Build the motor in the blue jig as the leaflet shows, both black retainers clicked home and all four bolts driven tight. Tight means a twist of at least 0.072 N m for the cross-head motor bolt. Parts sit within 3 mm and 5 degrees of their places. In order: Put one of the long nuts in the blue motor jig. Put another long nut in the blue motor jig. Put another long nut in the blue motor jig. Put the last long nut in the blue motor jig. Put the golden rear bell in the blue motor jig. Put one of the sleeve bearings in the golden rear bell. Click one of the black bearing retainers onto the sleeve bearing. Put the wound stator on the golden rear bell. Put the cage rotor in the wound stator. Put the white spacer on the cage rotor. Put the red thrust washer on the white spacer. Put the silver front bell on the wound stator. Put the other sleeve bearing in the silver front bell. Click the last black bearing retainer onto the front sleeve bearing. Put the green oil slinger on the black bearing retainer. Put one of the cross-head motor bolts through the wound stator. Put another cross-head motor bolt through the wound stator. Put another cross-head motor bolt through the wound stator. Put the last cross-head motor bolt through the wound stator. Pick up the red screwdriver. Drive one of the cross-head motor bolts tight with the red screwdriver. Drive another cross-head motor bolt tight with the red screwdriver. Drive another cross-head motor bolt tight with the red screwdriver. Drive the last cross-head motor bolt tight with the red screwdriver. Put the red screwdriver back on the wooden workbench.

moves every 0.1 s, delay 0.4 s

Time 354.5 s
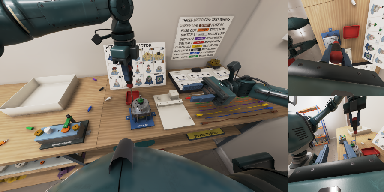C544 R538557312401500484484500599048e632539260 L485557336500600500544500590028e421510296 E490545

hold
L499503501500501501500
hold
hold
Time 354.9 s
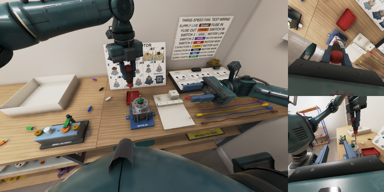C544 R538557312401500484484500599048e632539260 L485557336500600500588500547028e422512297 E490545

L499500500
L499497500500496501500
L499495500500476501500
L499496499500455501500e501491497
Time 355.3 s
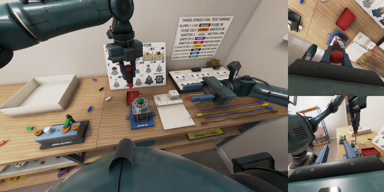C544 R538557312401500484484500599048e632539260 L486557336500600500588500547028e422512297 E490545

L499498499500446500500e500490496
L499500499499444500500
L500500498499443500500e500490496
L501500498499443500500
L501499498500443500500e501489495
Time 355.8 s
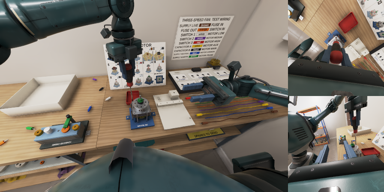C544 R538557312401500484484500599048e632539260 L485556336499600500559500581028e422509295 E490545

L501500499500443500500
L501500499500443500500e502488495
L501500499499443500500
L502500499499443500500e504488494
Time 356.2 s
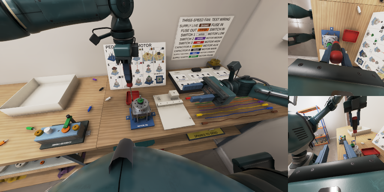C544 R538557312401500484484500599048e632539260 L485556335500600499478501598028e422505294 E490545

L502500500500443500500
L502499500500443500500e505487494
L501500500499444500500
L501500501499444500500e508487493
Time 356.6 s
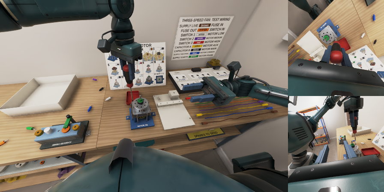C544 R538557312401500484484500599048e632539260 L486556335500600499412501547028e424501292 E490545

L502500501500443500500
L501499501500443500500
L500500501500443500500e510487493
L500500502499443500500
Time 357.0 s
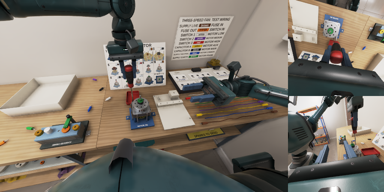C544 R538557312401500484484500599048e632539260 L486556335500600499407500465028e427495289 E490545

L501499501499443500500e512486492
L500500501500443500500
L499501501500447501500
L500504501500467500500e509494495
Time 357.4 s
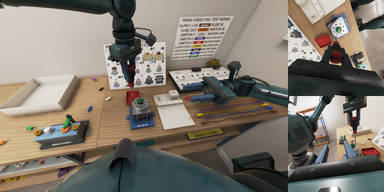C544 R538557312401500484484500599048e633539260 L487556336500600500466500406028e431490286 E490545

L500505501500492500500
L500504499500522500500
L501503499500546500500
L500503499500556500500e487513509
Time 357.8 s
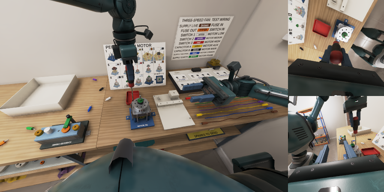C544 R538557312401500484484500599048e632539260 L486557336500600500543500410028e435485283 E490545

L500503499500558499500
L499503499500558499500e488513508
L499503499500558499500
L499503499500559499500
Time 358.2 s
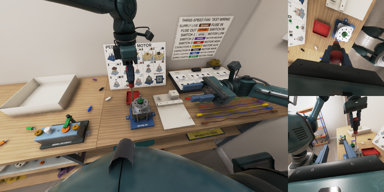C544 R538557312401500484484500599048e632539260 L487557336499600500504500400028e432489286 E490545

L499503499500559500500e491514507
L499503499500558500500
L498503499500558499500e492513506
L498503500500558499500
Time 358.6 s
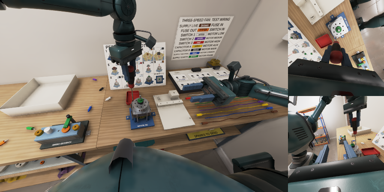C544 R538557312401500484484500599048e632539260 L486557335500600500427500431028e427495289 E490545

L498503500500558500500
L498503500500558500500e495514506
L498503501500559500500
L498503501500559500500e496512505
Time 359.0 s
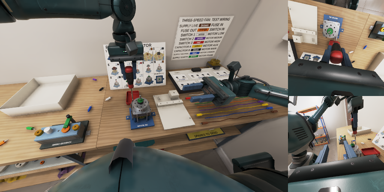C544 R538557312401500484484500599048e632539260 L486557335500600500401500510028e424500291 E490545

L498503501500558500500
L499503501500558500500
L499503502500558500500e499511505
L499503502500558500500
